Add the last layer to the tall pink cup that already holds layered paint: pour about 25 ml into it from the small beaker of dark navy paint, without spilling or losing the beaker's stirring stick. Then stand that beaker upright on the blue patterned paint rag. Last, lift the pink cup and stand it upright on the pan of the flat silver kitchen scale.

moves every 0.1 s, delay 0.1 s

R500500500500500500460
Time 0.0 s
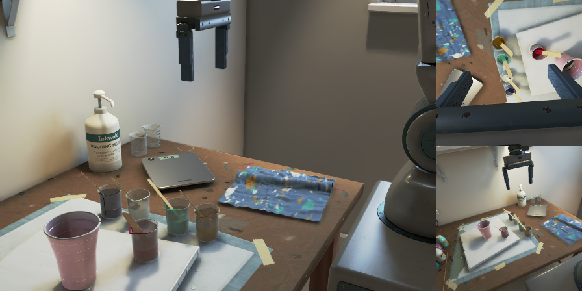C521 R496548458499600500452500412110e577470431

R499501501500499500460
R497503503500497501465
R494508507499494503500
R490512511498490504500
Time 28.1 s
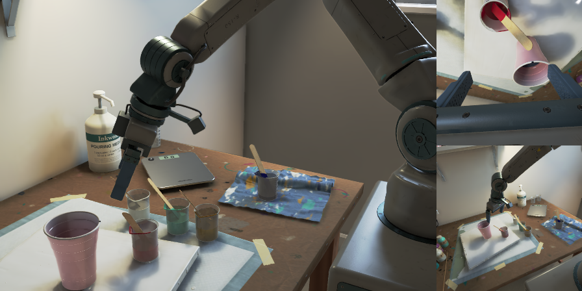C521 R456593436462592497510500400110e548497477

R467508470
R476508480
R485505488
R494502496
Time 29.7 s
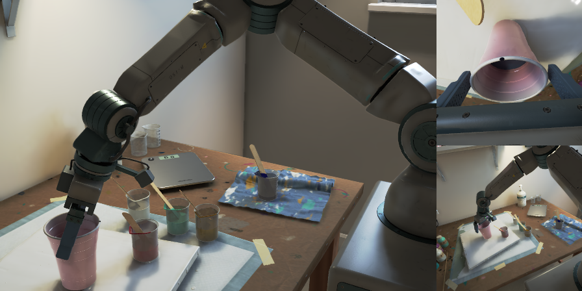C521 R437613423463593495512500401110e523516470

hold
R500500500
hold
R500500500500500500497
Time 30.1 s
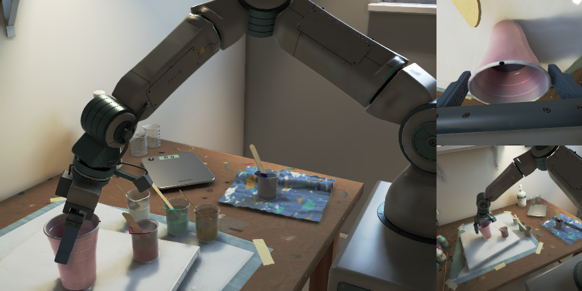C521 R436615423463593495512500401110e521518469

hold
R500499500500500500497
hold
R500500500500500500497
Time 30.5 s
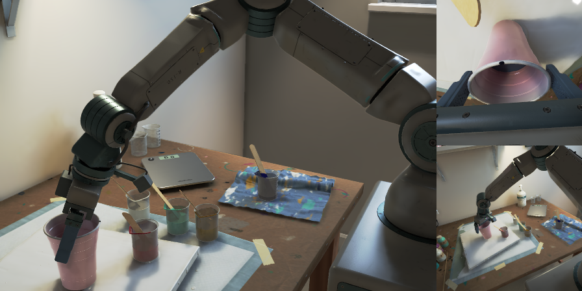C521 R436615423463593495512500401104e521518469

hold
R500500500500500500497
hold
R500500500500500500497
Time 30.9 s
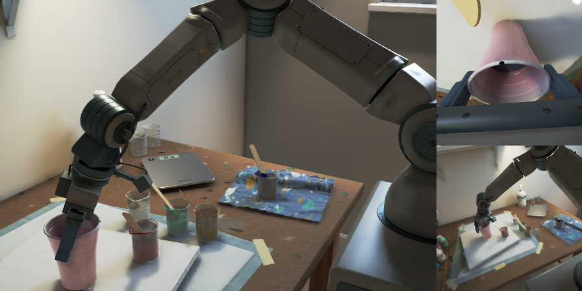C521 R436615423463593495512500401098e521518469

hold
R501500500500500500497
hold
R500500501500500500497
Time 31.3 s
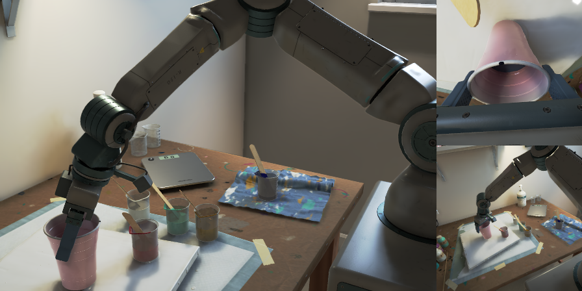C521 R437615423463593495512500401092e521518469

hold
R500500500500500500497
hold
hold
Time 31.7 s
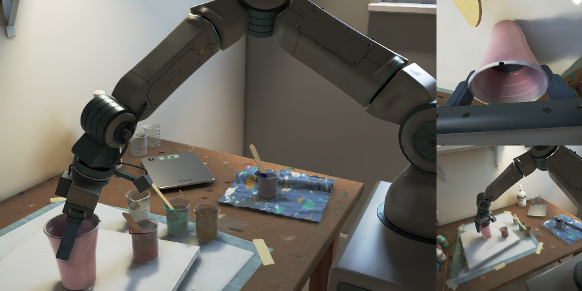C521 R436615423463593495512500401087e521518469

R500500500500500500497
hold
hold
R500494500
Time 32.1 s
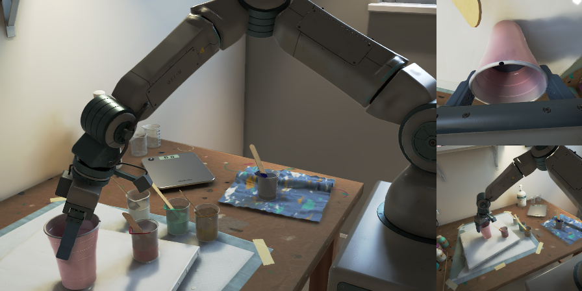C521 R436615423463593495512500401085e521518469

R500487500
R500474500
R501464502
R501457505500501501500
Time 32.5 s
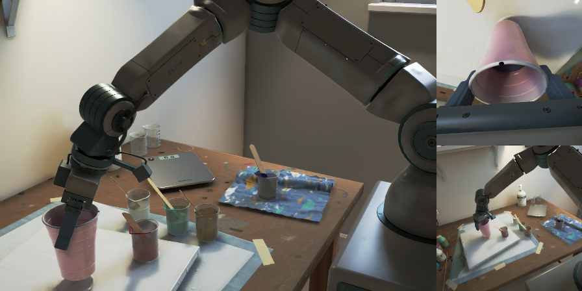C521 R436610423463593495512500401085e523516469

R503455512500503500500
R505457520500505500500e522478504
R507461530500506500500e525479507
R510470540500508500500
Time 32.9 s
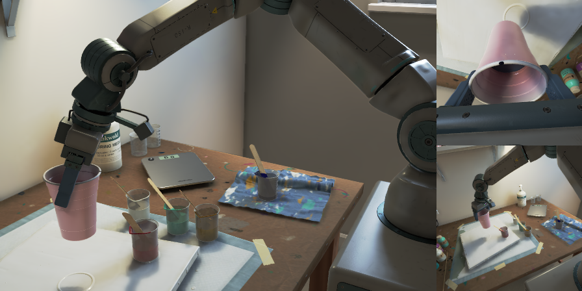C521 R438593427463593497508500400085e530508471

R512479548500509500500
R513488552500510500500
R514494553500510500500
R514497554500511500500
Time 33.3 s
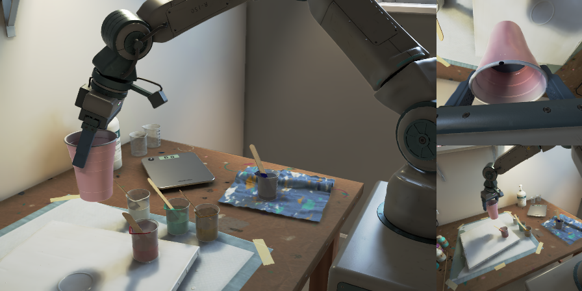C521 R442583446463593501496500400085e541502477

R514497554500511500500
R514496554500511500500
R515496554501511500500
R515496555501511500500e519496509
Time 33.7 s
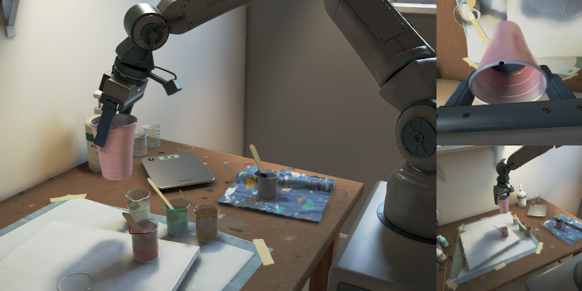C521 R448582470463593507479499402085e550501483

R515497554500511500500e517498509
R514497554500511500500
R514496554500511500500
R515496554500511500500
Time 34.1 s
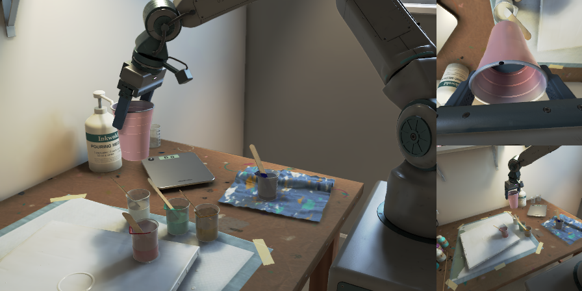C521 R454581492465593513464500407085e558500487

R515496554500511500500
R515497554501511500500
R514496554501511500500
R515496554500510500500
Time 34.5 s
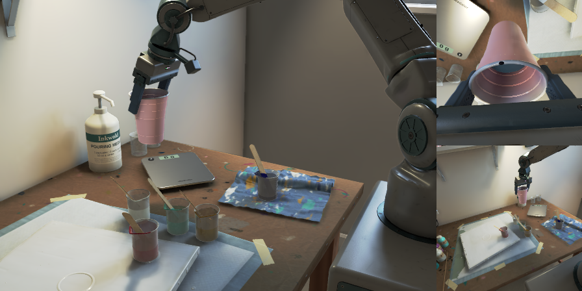C521 R460580514467593519450500413085e563503492

R515498554500510500500
R515502553500510500500
R514507550500510500500
R512517545500509500500e498516511
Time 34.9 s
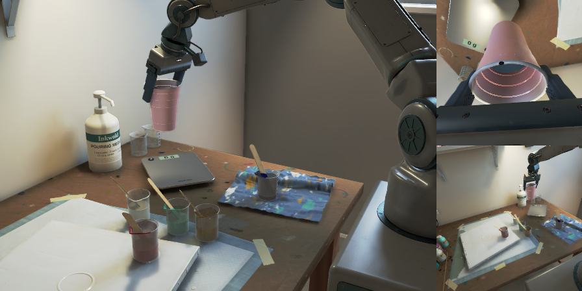C521 R466580536471593523438500421085e565507497

R511527538501507500500e496517511
R507536527501504500500e496519511
R505541518500502500500e496521512
R503544512500501500500
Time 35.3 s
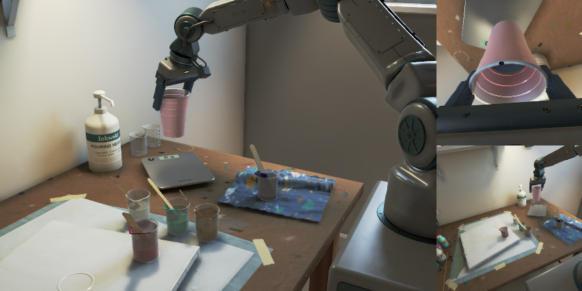C521 R470592551473593526432500427085e564515502

R503544509
R502541506
R502536504
R501526502
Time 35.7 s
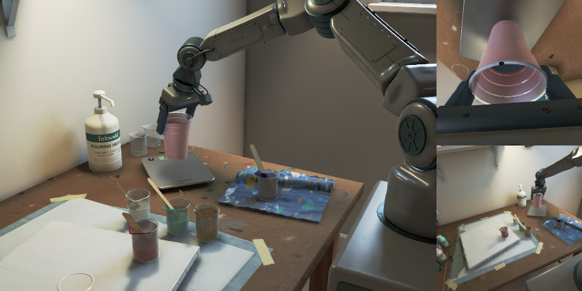C521 R470609554473593526431500427085e562524506

R501516500
R500506499
R500502499
hold
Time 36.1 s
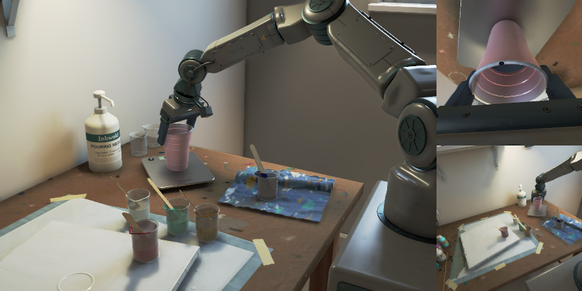C521 R471616555473593526431500427085e561527508

hold
hold
R501501500
R501504500
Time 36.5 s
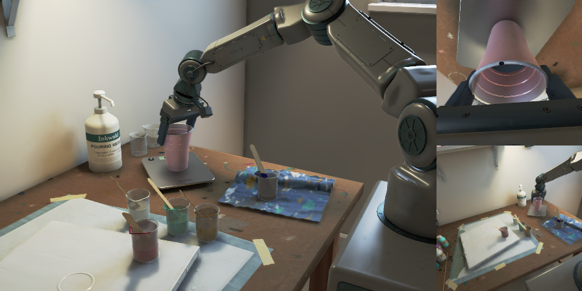C521 R470616555473593526431500427085e561528508

R500506500
R500506500
R500505500
R500499499
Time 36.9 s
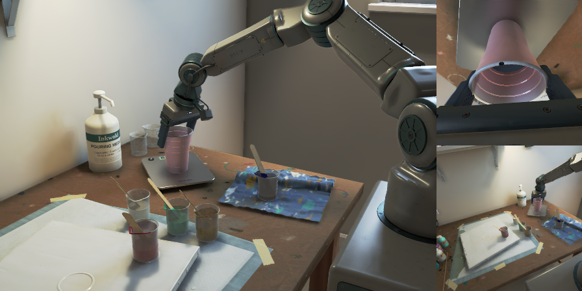C521 R471618555473593526431500427085e561529508

hold
R500499500
hold
hold
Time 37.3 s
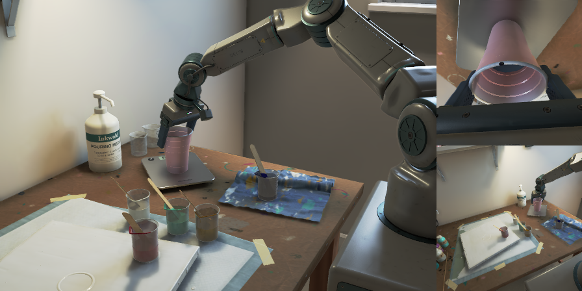C521 R471618555473593526431500427085e561529508

hold
R500499499500500500525
hold
hold
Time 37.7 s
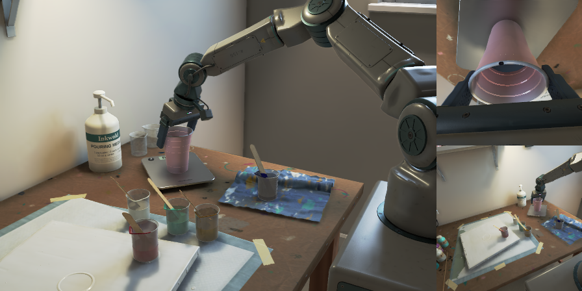C521 R471617555473593526431500427106e561529508

hold
R501499500
R502494498
R504486496
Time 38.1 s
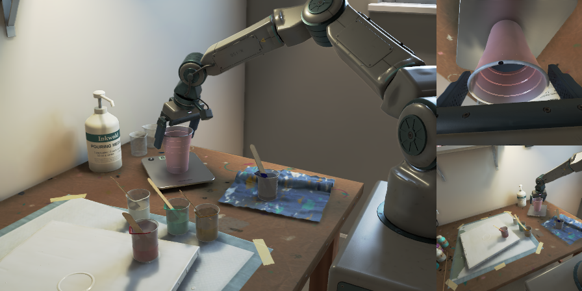C521 R471617554473593526431500427110e561528508

R508474493
R511464491
R512459489
R511462489
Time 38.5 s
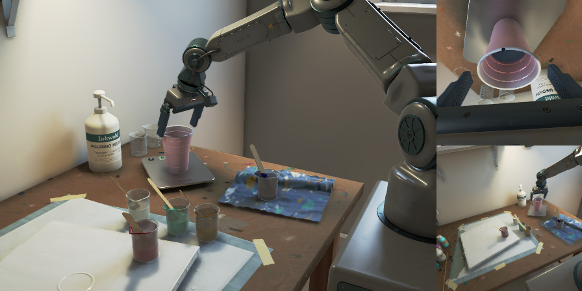C521 R474606551473593526431500427110e565521506

R507472492
R505484495
R502494497
R501498499
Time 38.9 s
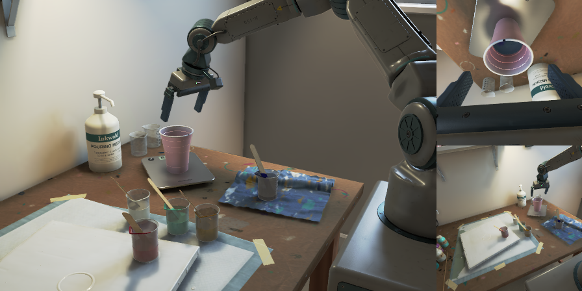C521 R477596548473593526431500427110e570513503

hold
hold
hold
hold
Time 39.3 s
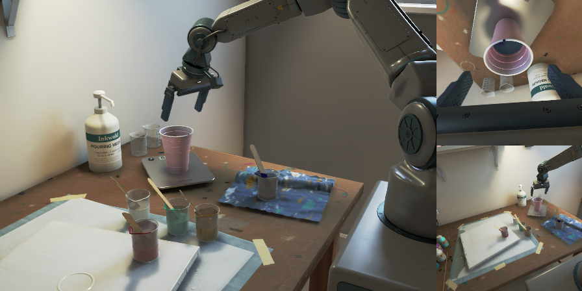C521 R477595548473593526431500427110e570513503

hold
hold
hold
hold
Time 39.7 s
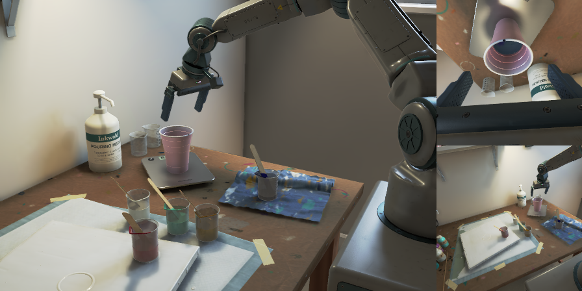C521 R477595548473593526431500427110e570513503

hold
hold
hold
hold
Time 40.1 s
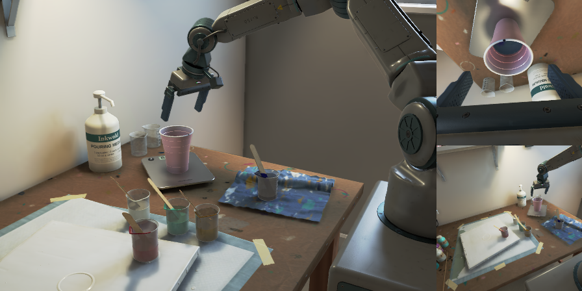C521 R477595548473593526431500427110e570513503

hold
hold
hold
hold
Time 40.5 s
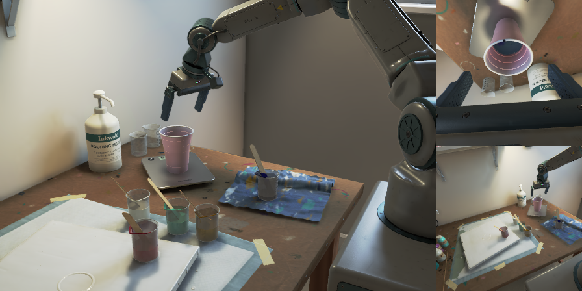C521 R477595548473593526431500427110e570513503

done
